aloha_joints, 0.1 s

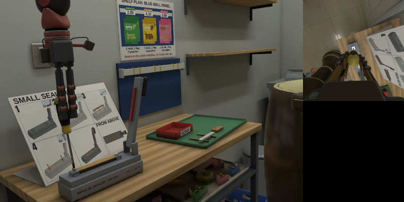R joints -52 32 26 72 0 50 -43, 450 536 243, -1 -1 -100, 100 9 -1, 30. Torso joints 354. Camera -318 636 380, 90 -41 -17, -42 -90 -5
[-0.906, 0.563, 0.450, 1.252, -0.001, 0.881, -0.753, 0.23, 0.354]

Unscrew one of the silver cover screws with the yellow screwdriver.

[-0.905, 0.573, 0.444, 1.241, -0.004, 0.897, -0.255, 0.16, 0.354]
